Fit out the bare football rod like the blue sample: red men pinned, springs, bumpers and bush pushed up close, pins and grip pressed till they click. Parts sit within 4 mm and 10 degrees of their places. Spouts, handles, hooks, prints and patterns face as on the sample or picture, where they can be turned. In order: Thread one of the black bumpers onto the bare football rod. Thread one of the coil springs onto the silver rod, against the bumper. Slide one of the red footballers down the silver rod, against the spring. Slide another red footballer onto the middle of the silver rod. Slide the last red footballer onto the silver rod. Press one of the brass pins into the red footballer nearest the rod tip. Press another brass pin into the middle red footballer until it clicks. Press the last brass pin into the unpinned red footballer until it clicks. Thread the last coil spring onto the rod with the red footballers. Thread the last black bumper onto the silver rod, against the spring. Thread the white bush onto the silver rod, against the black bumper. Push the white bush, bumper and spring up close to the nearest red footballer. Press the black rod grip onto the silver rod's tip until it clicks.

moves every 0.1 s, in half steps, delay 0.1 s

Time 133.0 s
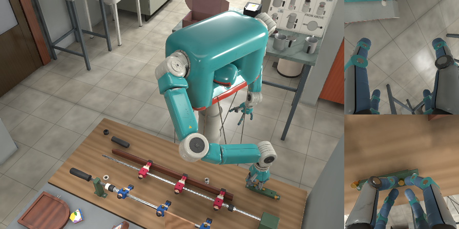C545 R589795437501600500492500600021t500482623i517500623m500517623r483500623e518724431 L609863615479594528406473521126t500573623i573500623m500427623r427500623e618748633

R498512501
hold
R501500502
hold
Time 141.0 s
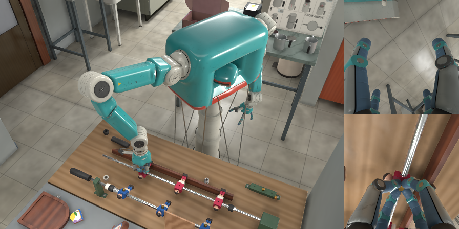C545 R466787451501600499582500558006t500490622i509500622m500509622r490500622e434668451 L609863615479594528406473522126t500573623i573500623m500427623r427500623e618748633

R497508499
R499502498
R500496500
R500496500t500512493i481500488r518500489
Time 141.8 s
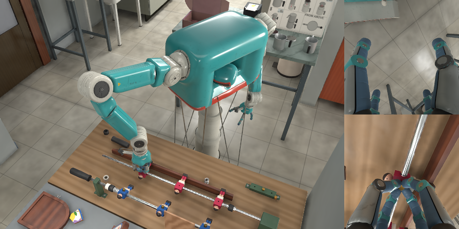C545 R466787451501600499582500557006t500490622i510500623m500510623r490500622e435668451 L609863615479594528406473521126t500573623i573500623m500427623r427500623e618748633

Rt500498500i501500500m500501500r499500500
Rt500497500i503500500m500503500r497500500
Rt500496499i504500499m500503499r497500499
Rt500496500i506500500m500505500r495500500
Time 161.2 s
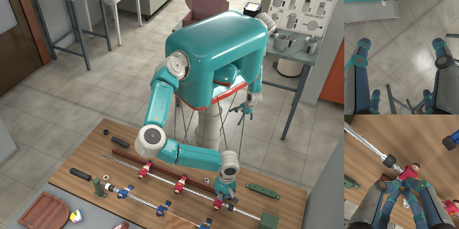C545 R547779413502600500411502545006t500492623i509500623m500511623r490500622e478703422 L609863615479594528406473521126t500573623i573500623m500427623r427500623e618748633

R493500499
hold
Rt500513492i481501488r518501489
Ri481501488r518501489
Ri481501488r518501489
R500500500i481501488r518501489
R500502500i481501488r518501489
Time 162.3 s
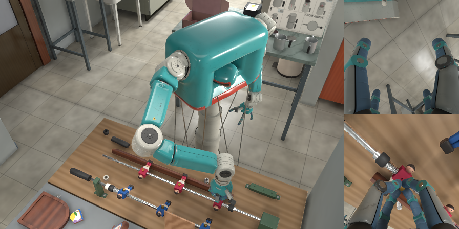C545 R546782413502600499409502542006t500491623i509500623m500511622r490500622e478704422 L609863615479594528406473521126t500573623i573500623m500427623r427500623e618748633

R500510500i481502488r518502489
R500508500i481502488r518502489
R501508502i481502488r518502489
Ri481502488r518502489
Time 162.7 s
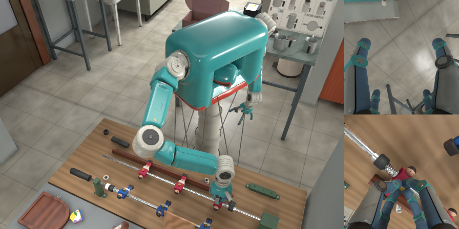C545 R546784413502600499409502542006t500492623i509500623m500511622r490500622e478705422 L609863615479594528406473521126t500573623i573500623m500427623r427500623e618748633

R498506501i482502488r518502489
Ri482502488r518502489
Rt500513493i482502489r518502489
Ri482502489r518502489
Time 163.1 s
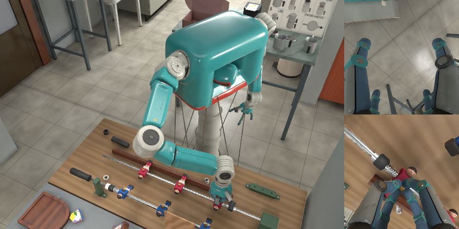C545 R546785413502600500409502542006t500492623i509500622m500511622r490500622e478705422 L609863615479594528406473521126t500573623i573500623m500427623r427500623e618748633

Ri482502489r518502489
R498502501i482502489r518502489
R498504501t500513492i482502489r518502489
R498508501i482502489r518502489
R496514501i482502489r518502489
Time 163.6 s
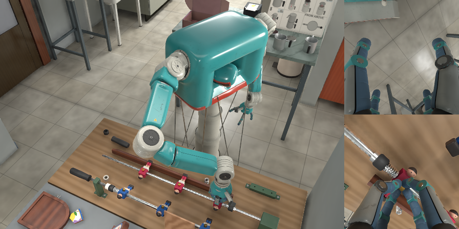C545 R546785413502600499409502542006t500492623i509500623m500511622r490500622e478706422 L609863615479594528406473521126t500573623i573500623m500427623r427500623e618748633

R494520502i482502489r518502489
R494524502i482502489r518502489
R494526502i482502488r518502489
R494522502
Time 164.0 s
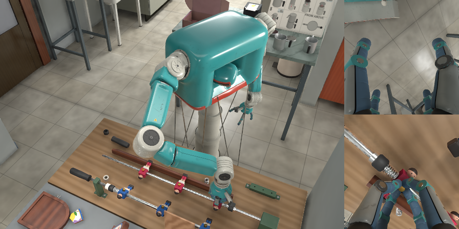C545 R546787413502600499409502542005t500492622i509500622m500511622r490500622e478707423 L609863615479594528406473521126t500573623i573500623m500427623r427500623e618748633

R494524502
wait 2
R496516501
R496510501
R498502501
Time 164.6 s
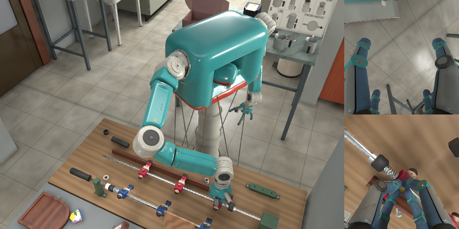C545 R546787413502600499409502542005t500492622i509500622m500511622r490500622e478707423 L609863615479594528406473522126t500573623i573500623m500427623r427500623e618748633

R500496500
R500494500
hold
Rt500514492i482500489m500481489
R500496500
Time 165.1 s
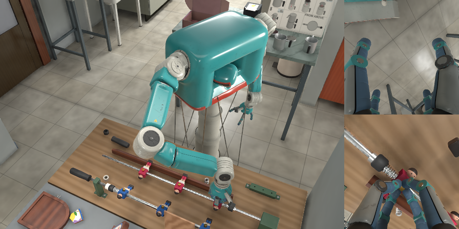C545 R546786413502600500410502543007t500491623i510500623m500512623r489500623e478706423 L609863615479594528406473521126t500573623i573500623m500427623r427500623e618748633

Rt500511494i486500492m500485492r514500492
Rt500504498i495500497m500495497r505500497
Rt500499500i501500500m500501500r499500500
Rt500498500i502500500m500502500r498500500
Rt500497500i503500500m500503500r497500500
Rt500496499i504500499m500504499r496500499
Rt500487500i512500500m500512500r488500500
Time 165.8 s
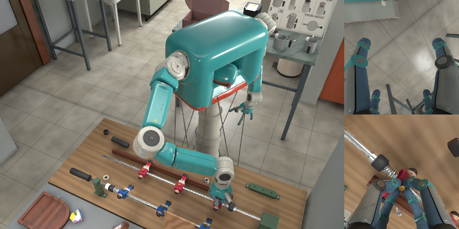C545 R546786413502600500410502543014t500487623i513500622m500515622r485500622e478706423 L609863615479594528406473521126t500573623i573500623m500427623r427500623e618748633

Rt500483500i517500500m500516500r484500500
Ri515500501m500512501r487500501
hold
Rt500497500m500503500
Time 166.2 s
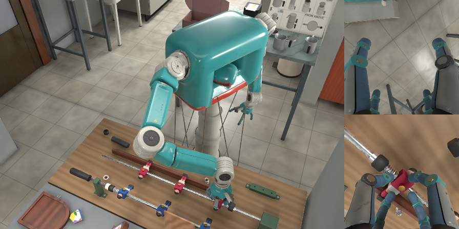C545 R546786413502600500410502543043t500472623i528500623m500528623r472500623e478706423 L609863615479594528406473521126t500573623i573500623m500427623r427500623e618748633

hold
R501496502
R505480502498502501500
R515464505494504500500
R550464512479512502500
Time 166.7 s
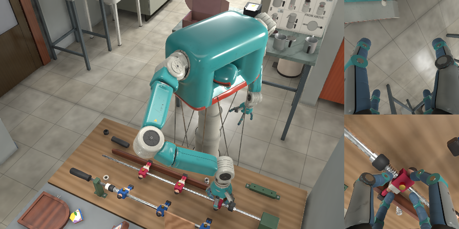C545 R548782413501600498410502544045t500471623i529500623m500529623r471500623e479705422 L609863615479594528406473521126t500573623i573500623m500427623r427500623e618748633

R591470522462520502500
R613476528455524501500
R617480528452526500500e634526506
R613492530452526498500e643528522
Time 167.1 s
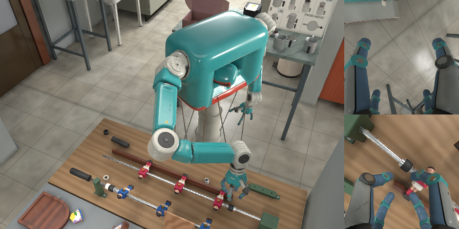C545 R570777418497594467419517556045t500471623i529500623m500529623r471500623e502709421 L609863615479594528406473521126t500573623i573500623m500427623r427500623e618748633

R608504528455524495500
R587518523463518493500
R561526518472512494500
R532518509486506497500
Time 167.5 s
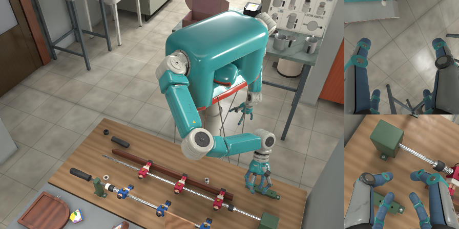C545 R589781422494582443428536560045t500471623i529500623m500529623r471500623e526716430 L609863615479594528406473521126t500573623i573500623m500427623r427500623e618748633

hold
hold
hold
B496500503
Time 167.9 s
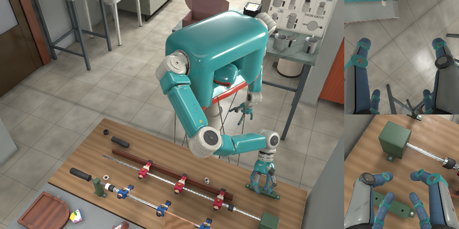C545 R590781423493581442429537560045t500471623i529500623m500529623r471500623e528717431 L609863615479594528406473521126t500573623i573500623m500427623r427500623e618748633

B485500510
B471499522
R495492509 B459499532
L496498506 B450500538
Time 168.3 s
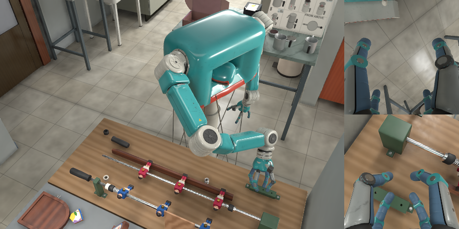C545 R588782434496581442426537556045t500471623i529500623m500529623r471500623e526717439 L597863627478594527405473517126t500573623i573500623m500427623r427500623e606748645

R499496503 B445500543
L500498500 B446501546
B453501543
R501500498 B464501540
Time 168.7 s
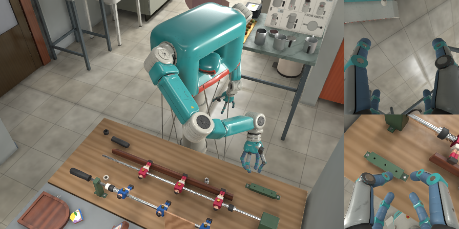C545 R584781453501581441422537550045t500471623i529500623m500529623r471500623e521717455 L577863647476594525404473509126t500573623i573500623m500427623r427500623e582748668

B478501531
B491501516
R501500496500500500500 L503498495 B498500498
B499500480
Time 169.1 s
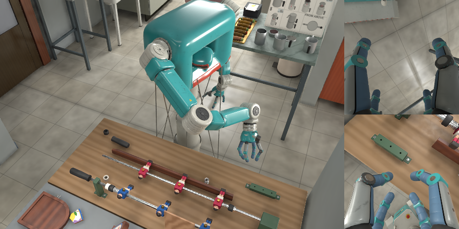C545 R585781463505581441419537545045t500471623i529500623m500529623r471500623e523717459 L567863655475594523404473504126t500573623i573500623m500427623r427500623e573748674

B498500461
R495496503 L498498502 B497499447
R496498501 B497497438
B497497429
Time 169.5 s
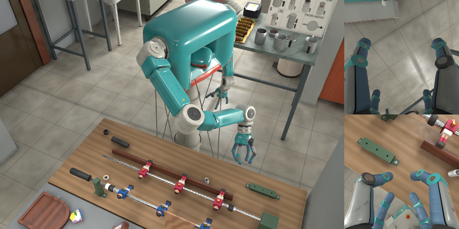C545 R569781456497581441426537555045t500471623i529500623m500529623r471500623e507717461 L577863649478594526405473516126t500573623i573500623m500427623r427500623e586748668

R499498496 L502498499 B497497424
B497495423
R500498500 L500498500 B497493426
B497493428
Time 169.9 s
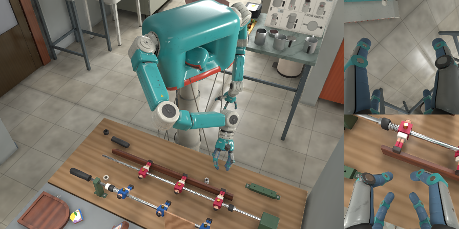C545 R546781451486581443437537568045t500471623i529500623m500529623r471500623e483717468 L591863639483594530410473533126t500573623i573500623m500427623r427500623e604748653

B497491433
B498490444
B499488454
B499488468
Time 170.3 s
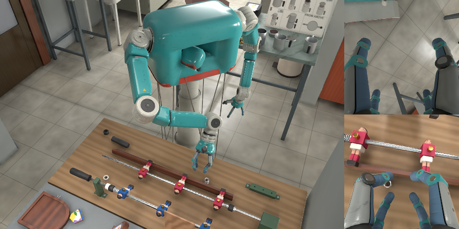C545 R523781449476581446451537579045t500471623i529500623m500529623r471500623e467717477 L601863626489594533417473550126t500573623i573500623m500427623r427500623e616748640

R503498500 L498498501 B500487484
hold
L500498503
R501498501
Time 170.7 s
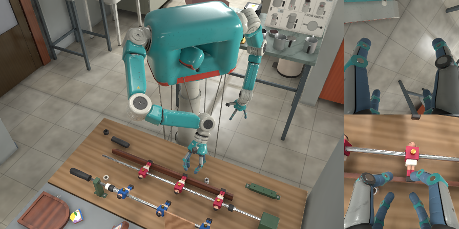C545 R520781449474581447453537580045t500471623i529500623m500529623r471500623e464717478 L603863623490594533419473552126t500573623i573500623m500427623r427500623e618748637

R501498501
hold
hold
R514498501494502500500t500499500i501500500r499500500e521494500 B500500500
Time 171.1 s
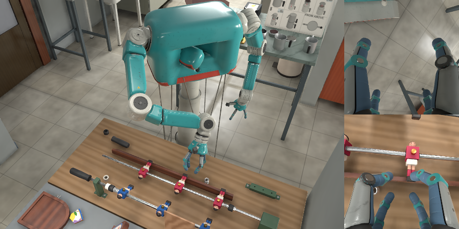C545 R520781449474581447453537580045t500471623i529500623m500529623r471500623e464717478 L603863624490594533419473552126t500573623i573500623m500427623r427500623e618748637

R534500499489504502500e552486501
R561504496479506503500e587482510
R578506497473506503500e611486524
R567502497476504503500e593492529
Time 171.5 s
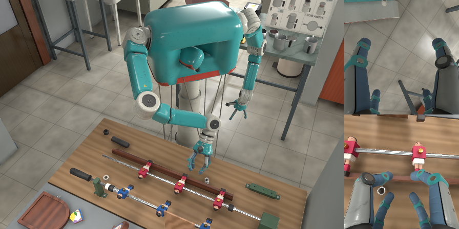C545 R530782448471574439455546577046t500470623i530500623m500529623r470500623e482714481 L603863623490594533419473552126t500573623i573500623m500427623r427500623e618748637

R544500498483504502500e561498526
R520500498492502500500
R506498500
hold
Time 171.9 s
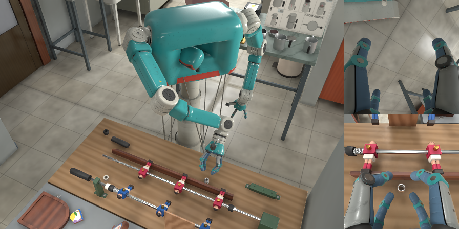C545 R538783448469567432457553573046t500470623i530500623m500529623r470500623e490714484 L603863623490594533419473552126t500573623i573500623m500427623r427500623e618748637

hold
R497508497
R495520491
R494532487
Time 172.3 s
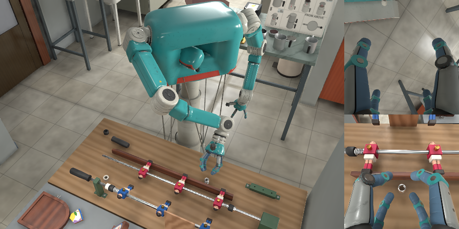C545 R537784447469567433457553573046t500470623i530500623m500529623r470500623e490715485 L603863624490594533419473552126t500573623i573500623m500427623r427500623e618748637

R492538485
R492536488
R493526490
R496518493
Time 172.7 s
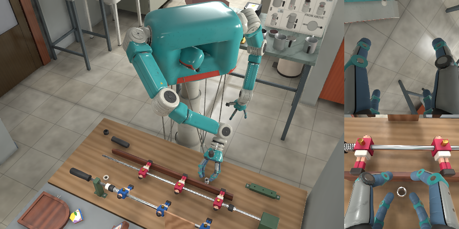C545 R536793444469567433457553573046t500470623i530500623m500529623r470500623e491720488 L603863624490594533419473552126t500573623i573500623m500427623r427500623e618748637

R497510494
hold
hold
hold
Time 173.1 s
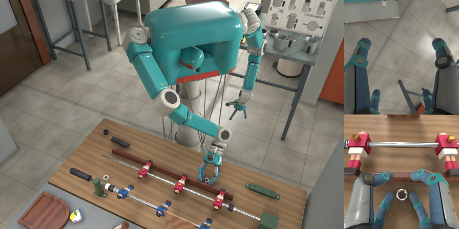C545 R535795443469567433457553573046t500470623i530500623m500529623r470500623e491720488 L603863624490594533419473552126t500573623i573500623m500427623r427500623e618748637

R499498501m500497501r503500501
hold
Rm500497501r503500501
Rm500496501r504500501
Rm500496500r505500500
Rm500495500r505500500
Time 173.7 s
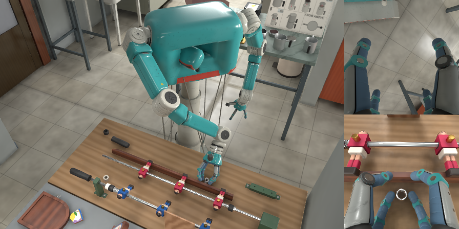C545 R535795443469567433457553573042t500470623i530500623m500525624r475500625e491721488 L603863623490594533419473552126t500573623i573500623m500427623r427500623e618748637

Rm500494499r506500499
Rm500494499r505500499
Rm500494499r507500498
Rm500493498r507500498
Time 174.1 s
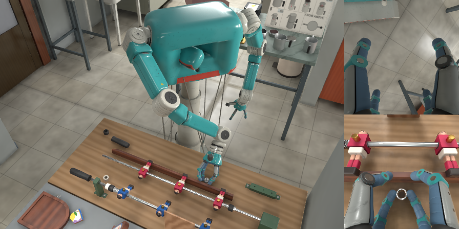C545 R535795443469567433457553573038t500470623i530500623m500521624r478500624e491721488 L603863623490594533419473552126t500573623i573500623m500427623r427500623e618748637

Rm500492497r508500497
Rr508500497
R501494501
R503480506m500492497
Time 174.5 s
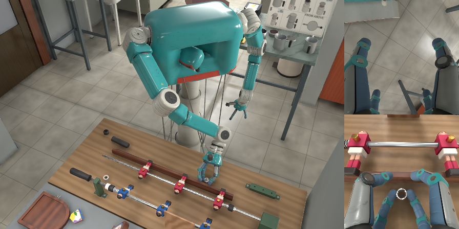C545 R535795443469567433457553573037t500470623i530500623m500521624r479500624e491720488 L603863623490594533419473552126t500573623i573500623m500427623r427500623e618748637

R498464510500502497500
R472454517501506486500
R445446523501510475500
R419440524502514466500
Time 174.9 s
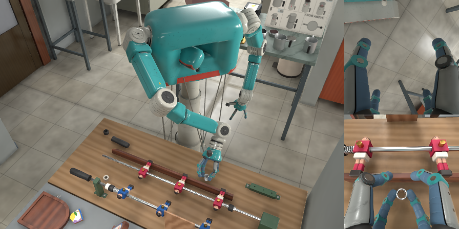C545 R532787446472569434463556574037t500470623i530500623m500521624r479500624e480714480 L603863624490594533419473552126t500573623i573500623m500427623r427500623e618748637

R402440526503518462500
R393448521509520459500
R390458512516520458500
R390472500525522459500
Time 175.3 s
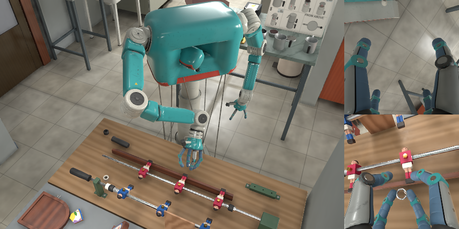C545 R511775450485579440490559580037t500470623i530500623m500521624r479500624e447707475 L603863624490594533419473552126t500573623i573500623m500427623r427500623e618748637

R389484490532522461500
R389494481540522464500
R388500474546524464500e384454550
R388504468549526467500e407452549
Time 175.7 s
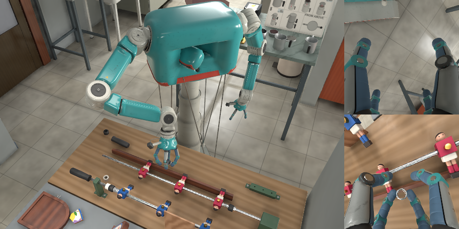C545 R487773448503593464519535592037t500470623i530500623m500521624r479500624e416698484 L603863624490594533419473552126t500573623i573500623m500427623r427500623e618748637

R388506468548524470500
R392504476547526471500
R394504487543528473500
R396506504531528475500
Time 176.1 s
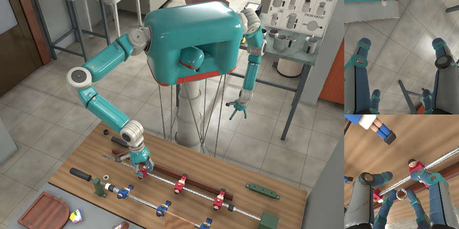C545 R463775442521598496541495591037t500470623i530500623m500521624r479500624e404693493 L603863623490594533419473552126t500573623i573500623m500427623r427500623e618748637

R401506524521528478500
R404506546510530481500
R409508563500534482500
R412508579491536481500
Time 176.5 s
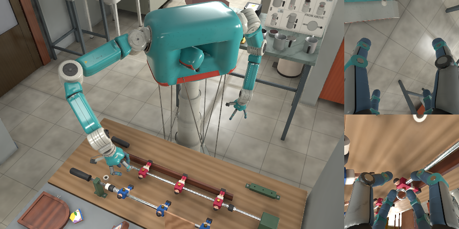C545 R441777449537593501558476578037t500470623i530500623m500521624r479500624e391689507 L603863623490594533419473552126t500573623i573500623m500427623r427500623e618748637

R416508586485536481500
R429506577487532482500
R444504561489524485500
R452504551492520485500
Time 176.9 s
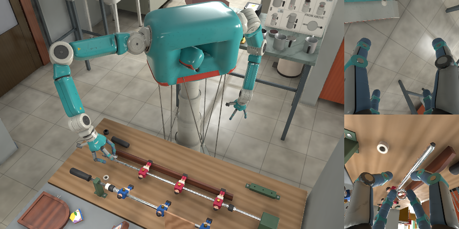C545 R423778467548586480573474563037t500470623i530500623m500521624r479500624e384678523 L603863624490594533419473552126t500573623i573500623m500427623r427500623e618748637

R451506550494520484500
R441514551497522481500
R429520553500522479500
R430524542505520479500
